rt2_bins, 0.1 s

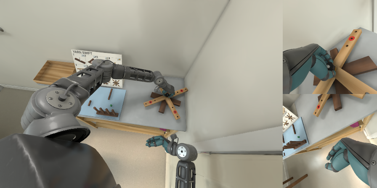R 252 79 172, -87 36 -33, 46 37 -80, 10, tips 15 34 125, 21 59 125, 4 59 125, -12 60 122. L 573 312 87, 0 2 -100, -78 62 1, 24, tips 17 -29 123, 23 -67 125, 6 -69 124, -10 -42 56. Base. Head 61 62. Camera 192 56 879, 23 41 -88, 87 -49 0

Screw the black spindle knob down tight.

0 128 128 128 128 128 128 228 128 128 128 128 128 128 128 128 128 128 128 128 129 129 128 129 128 102 232 127 128 128 128 128 128 128 128 128 128 127 127 128 128 128 128 128
